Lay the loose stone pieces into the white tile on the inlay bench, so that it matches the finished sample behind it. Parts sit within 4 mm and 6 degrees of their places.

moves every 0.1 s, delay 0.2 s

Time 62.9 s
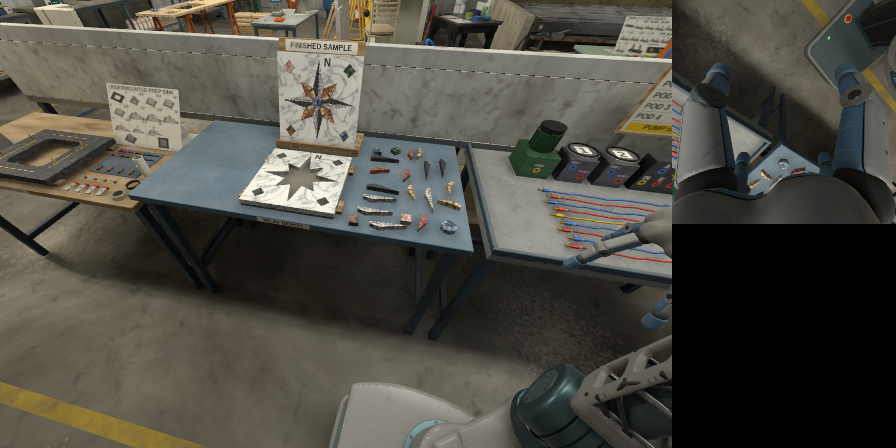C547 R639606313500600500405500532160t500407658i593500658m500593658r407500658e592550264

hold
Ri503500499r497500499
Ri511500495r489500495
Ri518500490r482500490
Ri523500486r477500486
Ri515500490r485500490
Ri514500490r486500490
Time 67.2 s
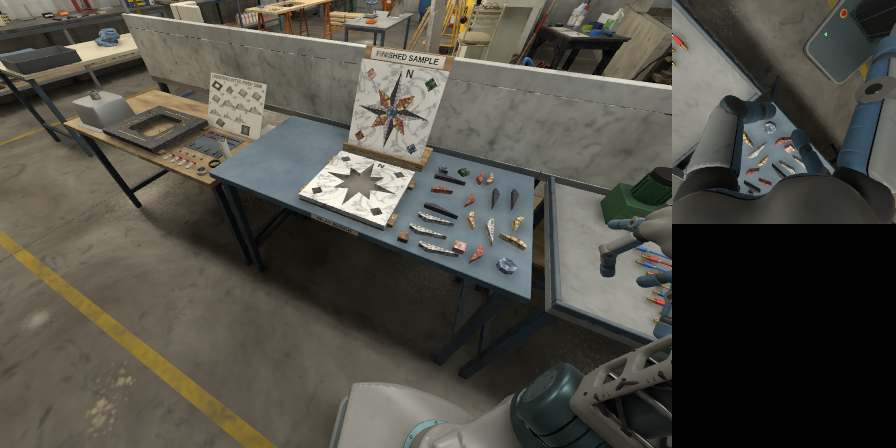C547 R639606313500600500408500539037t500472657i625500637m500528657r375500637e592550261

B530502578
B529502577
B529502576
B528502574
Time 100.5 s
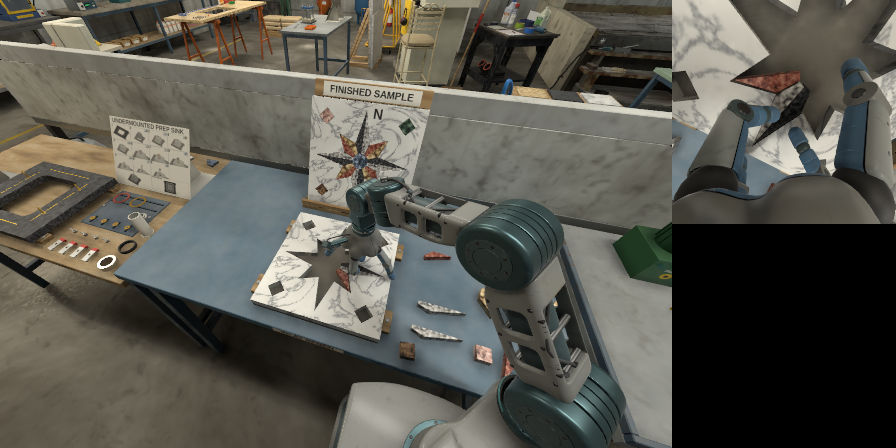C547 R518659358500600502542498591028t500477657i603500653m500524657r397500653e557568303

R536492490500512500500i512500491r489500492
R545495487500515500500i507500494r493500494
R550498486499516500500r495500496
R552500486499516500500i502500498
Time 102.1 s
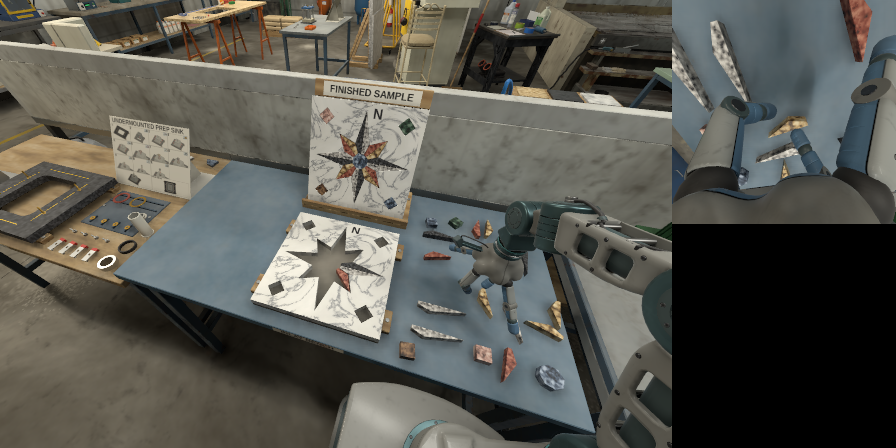C547 R598655335500600501597500523034t500473657i624500639m500527657r376500639e591557271

R553500486500517500500
R552500486500517500500
R551501486500517500500e519508496
R549503486499516499500e518510497
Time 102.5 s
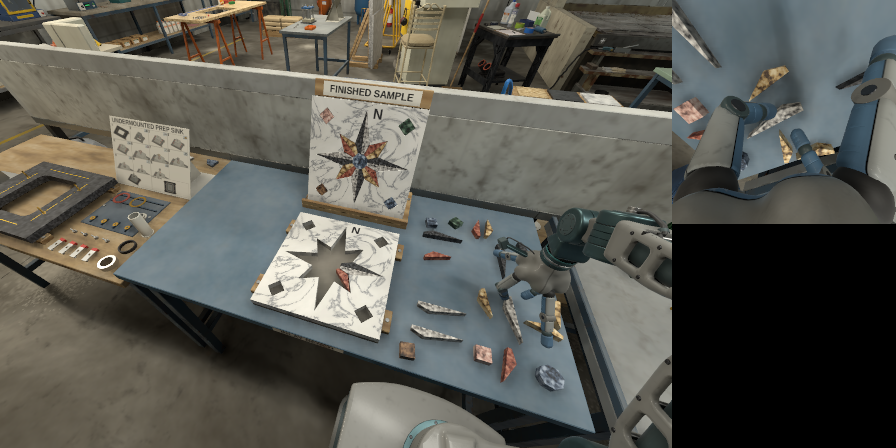C547 R621655328500600501600500498034t500473657i624500639m500527657r376500639e598557268

R544506487500514499500
R537509490500512500500
R529512493500509500500
R520513495500506499500
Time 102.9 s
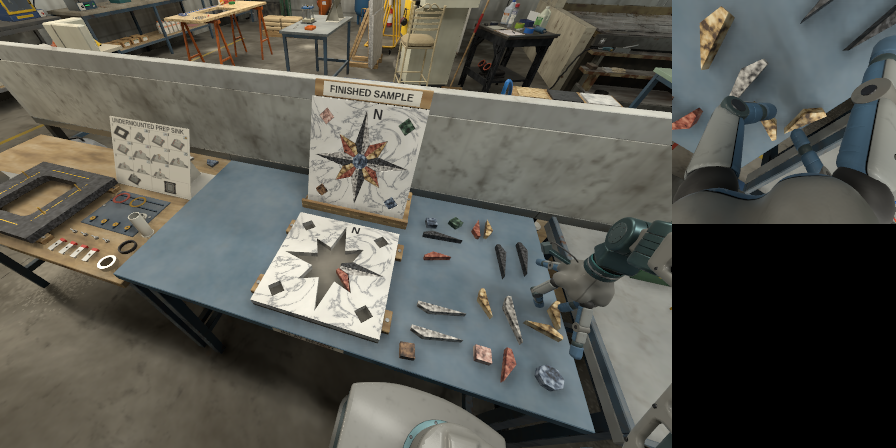C547 R641657322500600501597501475034t500473657i624500639m500527657r376500639e606561266

R510511498500503499500
R504508499
hold
hold
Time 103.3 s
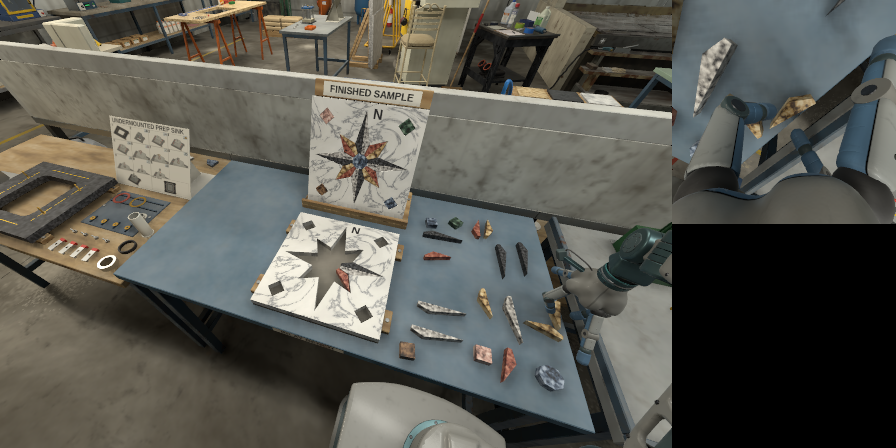C547 R649662320500600500595500467034t500473657i624500639m500527657r376500639e611564268

hold
R500500500500501500500
R500501500t500505500m500496500
R499506501
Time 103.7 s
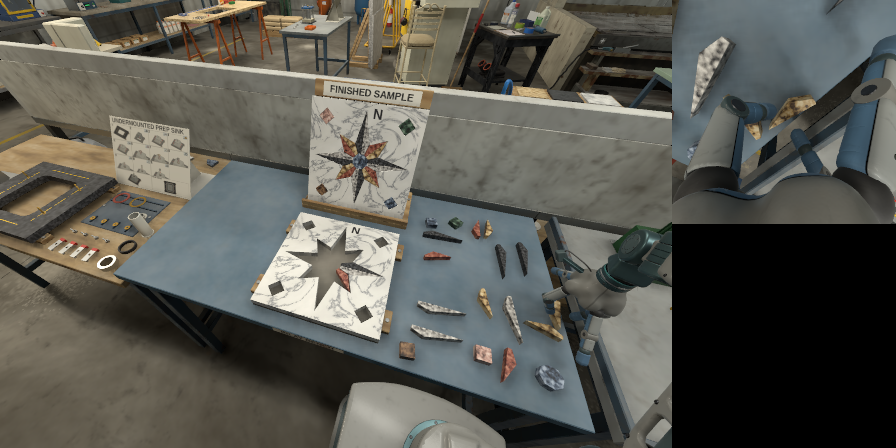C547 R649663320500600500595500467034t500473657i624500639m500527657r376500639e611564268

R499511501t500505500m500496500
R500511501t500505500m500496500
R500508500t500505500m500496500
Rt500505500m500496500
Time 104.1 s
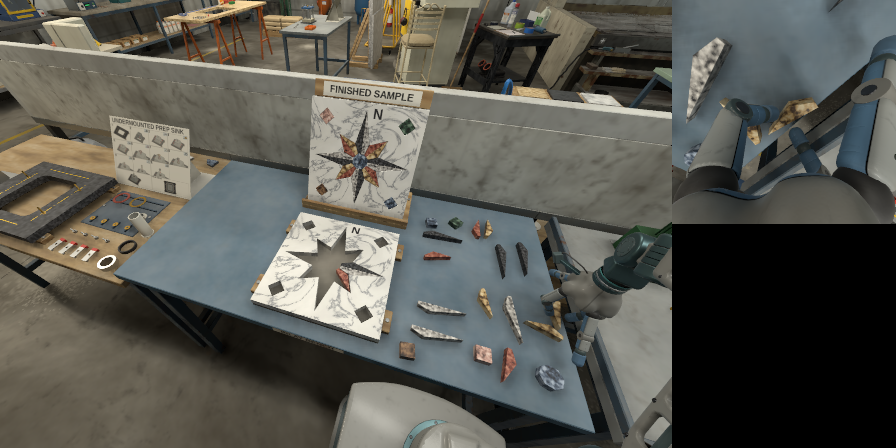C547 R648666320500600500594500467025t500479657i624500639m500523657r376500638e612565269

R500501500t500505500m500496500
Rt500505500m500496500
Rt500505500m500496500
Rt500501500m500499500
